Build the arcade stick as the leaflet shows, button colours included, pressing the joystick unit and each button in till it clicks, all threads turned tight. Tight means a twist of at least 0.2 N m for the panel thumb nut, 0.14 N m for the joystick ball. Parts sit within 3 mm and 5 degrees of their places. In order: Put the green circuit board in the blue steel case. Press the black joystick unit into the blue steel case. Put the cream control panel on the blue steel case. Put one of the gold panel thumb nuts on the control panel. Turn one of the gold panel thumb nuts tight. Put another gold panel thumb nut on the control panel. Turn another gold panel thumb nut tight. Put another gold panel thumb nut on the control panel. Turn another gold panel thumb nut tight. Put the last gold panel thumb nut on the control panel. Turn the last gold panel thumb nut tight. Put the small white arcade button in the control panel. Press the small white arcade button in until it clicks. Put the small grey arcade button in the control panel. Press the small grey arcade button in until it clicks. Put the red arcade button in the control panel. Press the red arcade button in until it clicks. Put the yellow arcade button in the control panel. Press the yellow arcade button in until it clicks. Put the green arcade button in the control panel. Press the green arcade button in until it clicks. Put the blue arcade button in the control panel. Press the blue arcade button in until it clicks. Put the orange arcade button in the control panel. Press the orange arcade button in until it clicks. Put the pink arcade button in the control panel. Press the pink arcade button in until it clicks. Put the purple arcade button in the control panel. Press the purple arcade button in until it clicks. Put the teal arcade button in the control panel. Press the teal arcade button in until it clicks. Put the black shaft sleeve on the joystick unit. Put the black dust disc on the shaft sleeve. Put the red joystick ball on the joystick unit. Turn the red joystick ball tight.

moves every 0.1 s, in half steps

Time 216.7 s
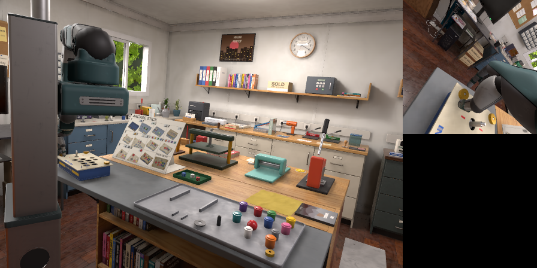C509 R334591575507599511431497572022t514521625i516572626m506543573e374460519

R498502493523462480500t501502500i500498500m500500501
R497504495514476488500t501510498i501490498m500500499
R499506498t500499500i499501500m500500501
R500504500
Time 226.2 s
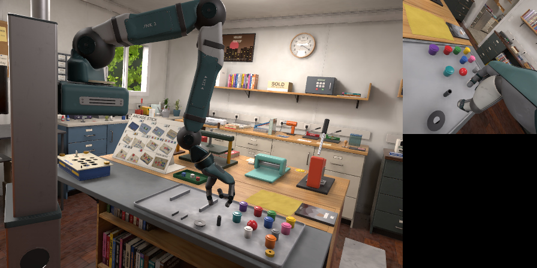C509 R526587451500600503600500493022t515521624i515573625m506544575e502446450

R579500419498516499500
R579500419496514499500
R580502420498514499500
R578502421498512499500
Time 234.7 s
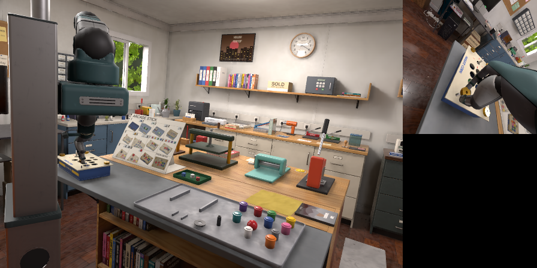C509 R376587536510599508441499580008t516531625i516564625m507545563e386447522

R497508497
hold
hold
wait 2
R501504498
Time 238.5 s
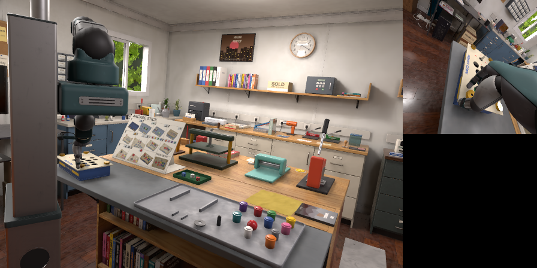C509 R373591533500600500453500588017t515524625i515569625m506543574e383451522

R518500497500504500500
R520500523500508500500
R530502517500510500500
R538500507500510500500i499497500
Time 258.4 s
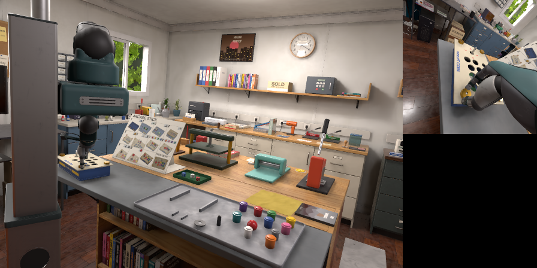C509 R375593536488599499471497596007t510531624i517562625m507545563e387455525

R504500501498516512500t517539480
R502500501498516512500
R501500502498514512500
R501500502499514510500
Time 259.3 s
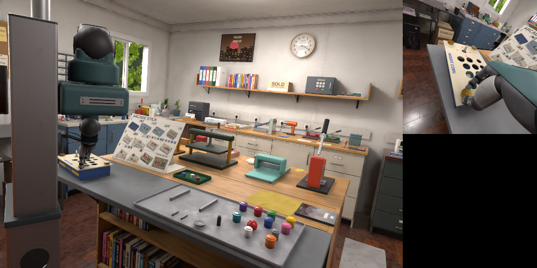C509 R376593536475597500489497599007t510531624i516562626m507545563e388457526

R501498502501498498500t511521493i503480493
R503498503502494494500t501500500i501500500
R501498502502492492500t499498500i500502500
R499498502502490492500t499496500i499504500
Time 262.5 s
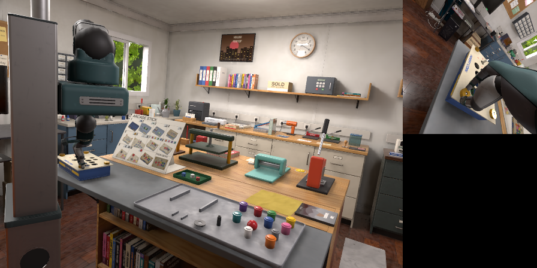C509 R375592536509599510440497580008t514529624i515561625m507544570e384454523

R502498501492520512500m500500497
R502498501492520512500m500500497
R504500501492520512500t505519495m500500497
R504500501495518511500t506520494i503481493m500500497
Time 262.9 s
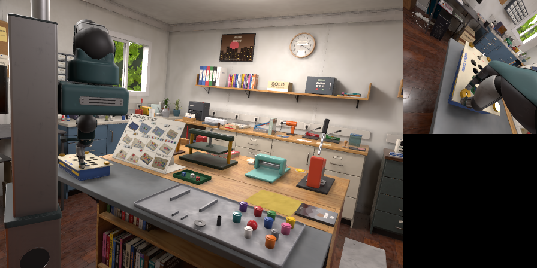C509 R375593536502600504452497587008t512529624i516561625m507544567e385453524

R504498501495518511500t508524492i504478491m500500497
R502500501495518511500t508528490i504474489
R502500501497518511500t509531487i504471486m500501498
R502500501497516511500t510535485i503468483
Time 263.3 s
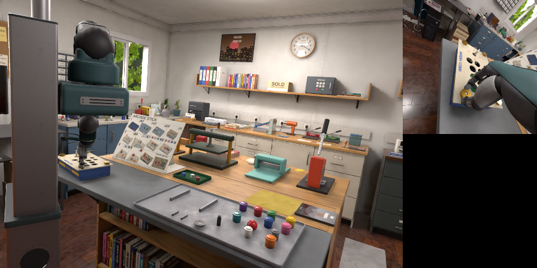C509 R375592536492600500465497594007t511530624i519561625m507544563e386454524

R502500501497516511500t511538482i504465480
R502500501497516511500
R502500501497516511500t514538482i506466481
R504500501497514511500
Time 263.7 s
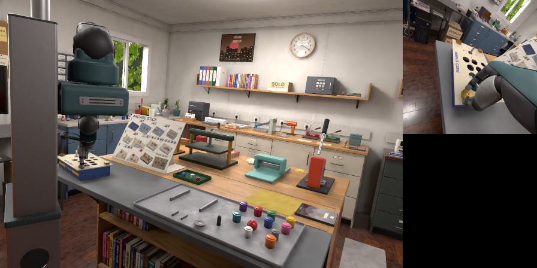C509 R375592536485599499475497597007t508531623i516560625m507545563e387455525

R504500501499514510500
R504500501499514510500t517537482i506467482
R504500501499514510500
hold
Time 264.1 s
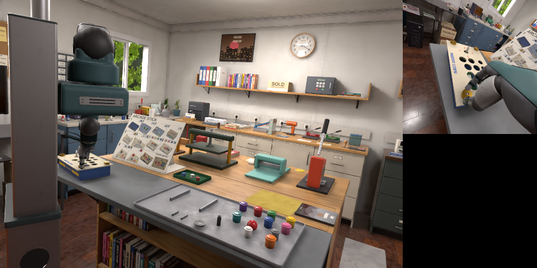C509 R375592536477597499486497599006t507532623i517561625m507545563e387456526

Rt519537482
hold
hold
R504500501501498498500t511520494i502482493
R506498502502496494500t499500500i500499500
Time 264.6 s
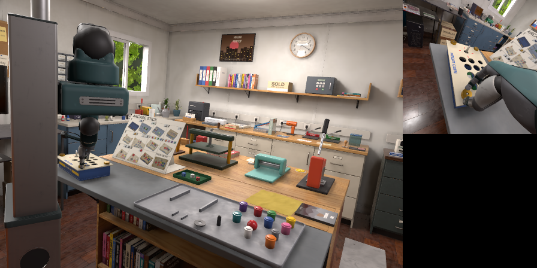C509 R375592536478598499484497599007t507531623i517561625m507545563e387456526

R504498501502492494500t500498500i500502500
R502498501500492492500t500496500i500504500
R502498501500490492500t503490500i500510500m500499503
R500496500502490492500t506488500i499512499m500500506
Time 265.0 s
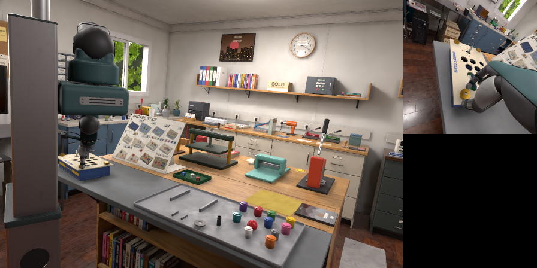C509 R376592536484599499477497597017t508524624i517569626m507544565e387455525

R500492500502490492500t506493501i498508500m499500506
R500488500502492494500t505498501i499502500m499500506
R500490500501496496500m500499505
Rt502501500i500499500m500499504
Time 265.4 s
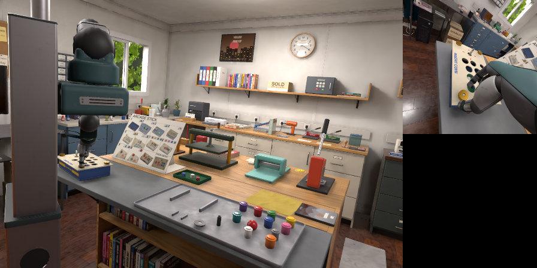C509 R376590537487599499472497596024t514519624i516573625m506543572e387452524

Rt501501500m500500503
R501500498500500500500
R501496498i500501500
R500480500
R506462502500502500500
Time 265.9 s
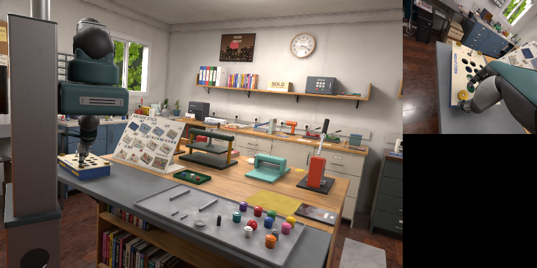C509 R376589536487599499472497596023t515520624i516574625m506544574e387451524

R531456514500510500500
R561462525500520500500
R586480534500526500500
R599496540500530500500
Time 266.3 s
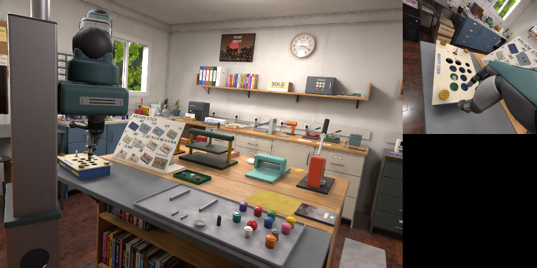C509 R387581541487599501485497599024t515520624i516574625m506544574e398443525

R602502541500532500500
R605502540500530500500
R607504534501530498500
R609504526501530498500
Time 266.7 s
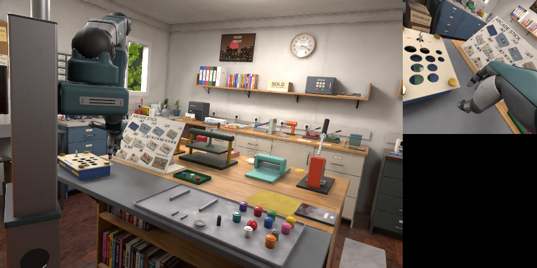C509 R408582550488599504508497600024t515520624i516574625m506544574e415443529

R613504513501530498500
R612504496499530498500
R609504476499528498500
R606504459499528498500
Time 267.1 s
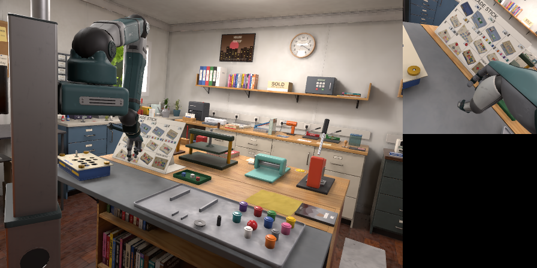C509 R431582550489599506529498596024t515520624i516574625m506544574e433444528

R596504443499528498500
R590504431499528498500
R585504425499528498500
R582504422499528498500
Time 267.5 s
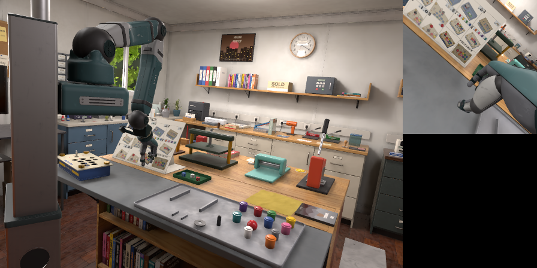C509 R450583536492599507549498587024t515520624i516574625m506544574e451446524

R582502420499530498500
R582504420499532498500
R580504420497532497500
R580504420497534497500
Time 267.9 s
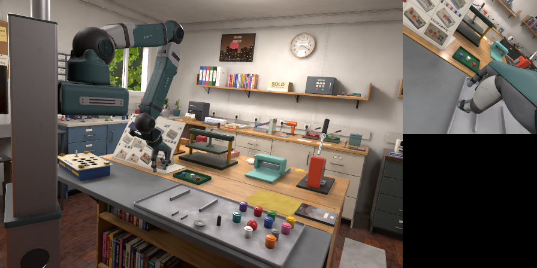C509 R465584522494600507565498576024t515520624i516574625m506544574e470449515

R580502420497534497500
R582504420497536497500
R582504420496536499500
R580504420496534499500
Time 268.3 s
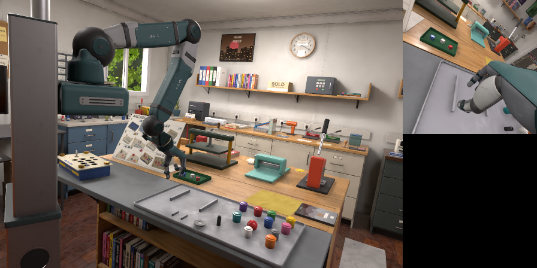C509 R484585504497600506584499554024t515520624i516574625m506544574e486449500

R580502420496532499500
R580502420496532499500
R580502420496532499500
R580504420496530499500
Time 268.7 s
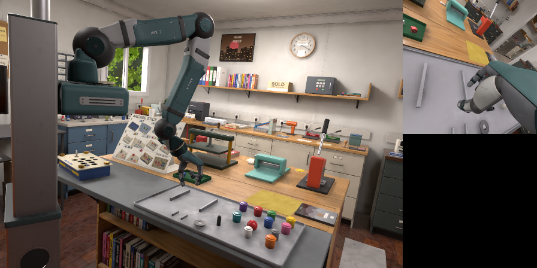C509 R498585490499600505594500535024t515520624i516574625m506544574e496448481

R581504418496528499500
R579502417496526499500
R579502419496524499500
R579502419496522499500
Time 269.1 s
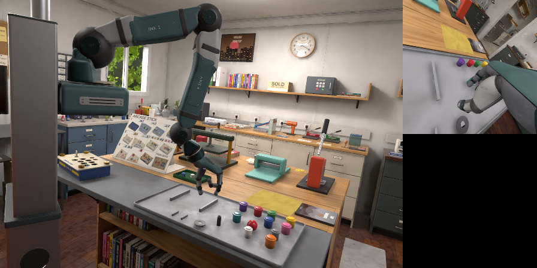C509 R516586473500600503599500515024t515520624i516574625m506544574e501446464

R579502419498520499500
R579502419498520499500
R577502419498518501500
R574506422496514501500
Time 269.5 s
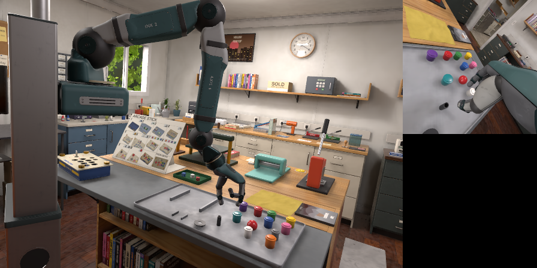C509 R533587457500600502600500500024t515520624i516574625m506544574e502446450

R564514432496512499500
R550526444498510499500
R531536466
R516540482498502499500
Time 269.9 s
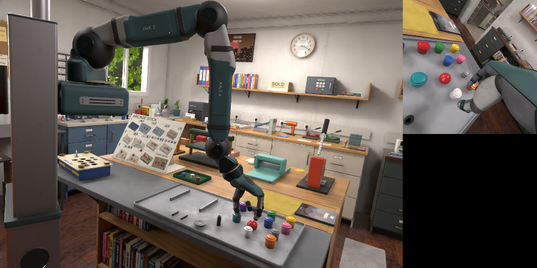C509 R546592443499600500600501491024t515520624i516574625m506544574e504452443

R507526492
hold
hold
hold
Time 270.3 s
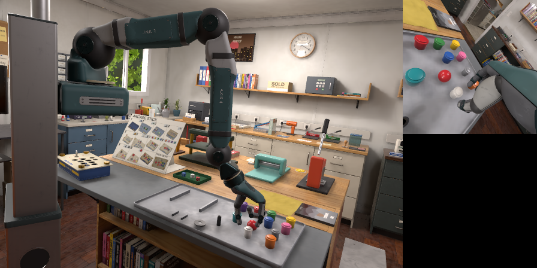C509 R547596442500600500600500491024t515520624i516574625m506544574e504456442

hold
hold
R505510510500498500500
R511520518500496500500t501505500i500495500
R508528515
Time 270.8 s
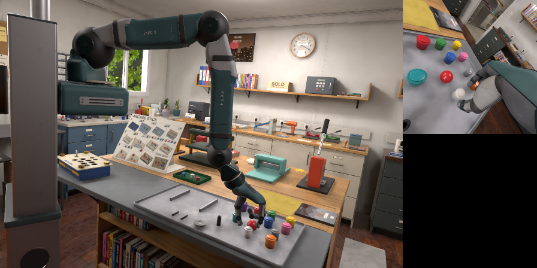C509 R548597443500600500600500492024t515520624i516574625m506544574e505458444

R504528507t500505500
R501516502t500504500i499495500
Rt500504500
Rt500504500i500495500
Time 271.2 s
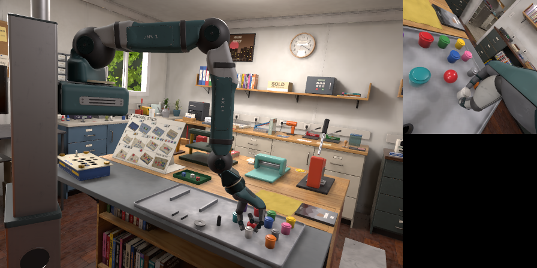C509 R549601445500600500600500493015t515526624i515568625m506544574e506462444

Rt500504500i500494500
Rt500502499i501496499
Rt500506498i501493498m500500498
R498502499t501511497i502490497m500500497
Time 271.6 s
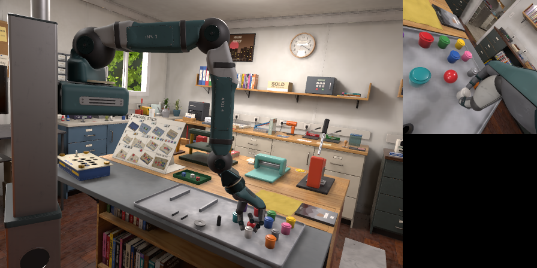C509 R549601445500600500600500493012t515527624i515565625m506544574e506462444

Rm500500497
R500500500i501490497m500500497
Rm500500497
R500496500m500500497
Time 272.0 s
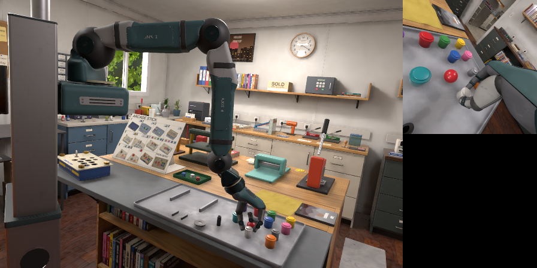C509 R548601445500600500600500493011t515528624i515565625m506544570e506462444

R500480500
R499458502m500500497
R494434505
R486420512500498500500
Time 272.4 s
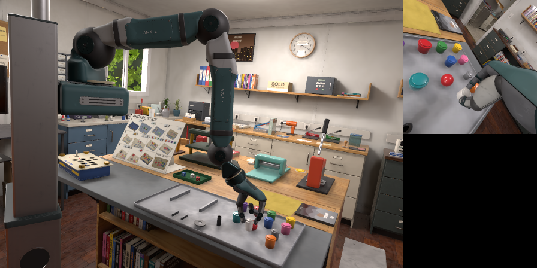C509 R548593445500600500600500493011t515528624i515565625m506544567e504453444

R463430533500492500500m500500497
R441448551499488502500
R427472564499484502500
R422490571500482500500m500501498
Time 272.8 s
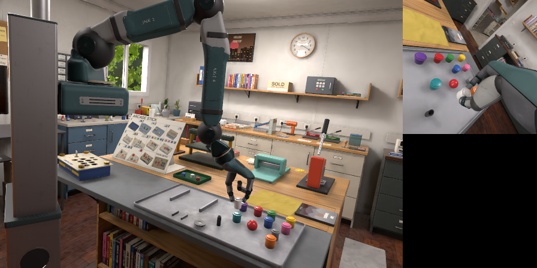C509 R537581455500600500600500501011t515528624i515565625m506544564e500441451

R419498574500480500500
R419498574502480501500
R417498575502478501500
R417498575501476502500
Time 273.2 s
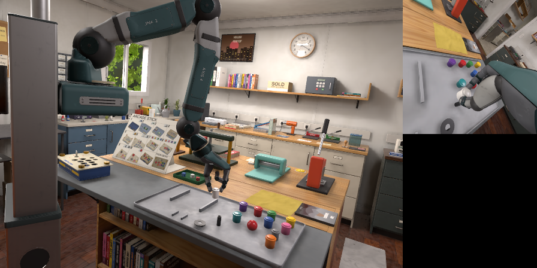C509 R519580470500600500599500516012t515528624i515565625m506545562e498440463

R417498575499474502500
R416498577500472500500
R416498577502470501500
R417498575502468501500
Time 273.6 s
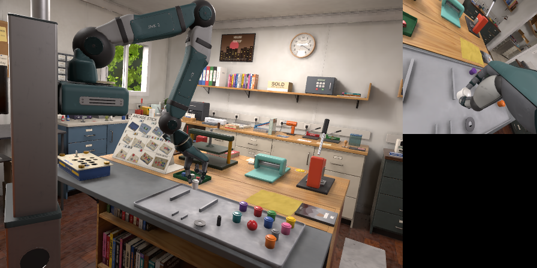C509 R503580483500600500594500534012t515528624i515565625m506545562e495441478

R417498575500466500500
R417498575502464501500
R417498575502464501500
R417496573501464502500
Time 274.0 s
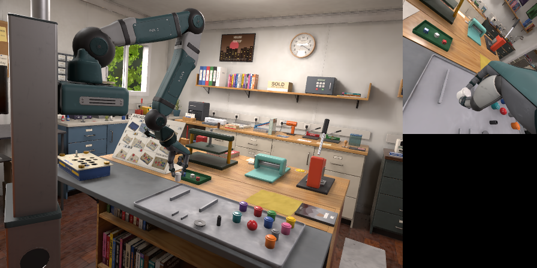C509 R484579500501600500580500560012t515528624i515565625m506545562e485443497

R419496574501462502500
R420498572502462501500
R418498571502462501500
R418496571501462502500
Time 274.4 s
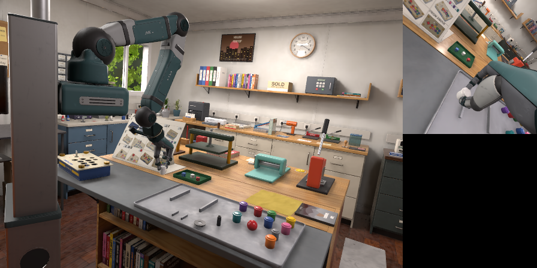C509 R467579514501600500561500579012t515528624i515565625m506545562e470442512

R418496571499464502500
R416498573502464501500
R415498575502464501500
R413496574500466500500
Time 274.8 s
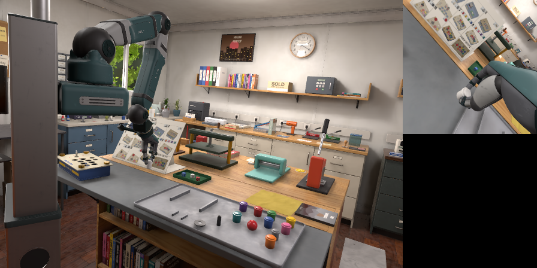C509 R450578529500600500537500593012t515528624i515565625m506545562e451440522

R413496574499466502500
R412496572499468502500
R410496571502470501500
R408496569502472501500
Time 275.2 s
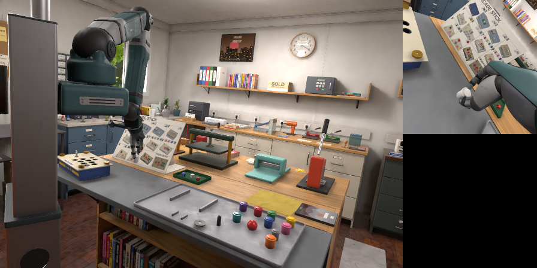C509 R432577544500600500514500599012t515528624i515565625m506545562e433437525

R406494564501474502500
R404494561499474502500
R405496559500474500500
R404496557502476501500
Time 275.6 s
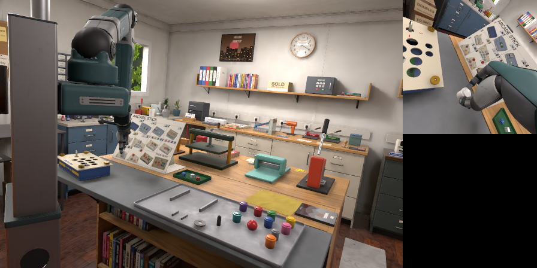C509 R415577556500600500496500600012t515528624i515565625m506545562e418436525

R403494552501478502500
R401494552499480502500
R400496549500480500500
R400496547502480501500
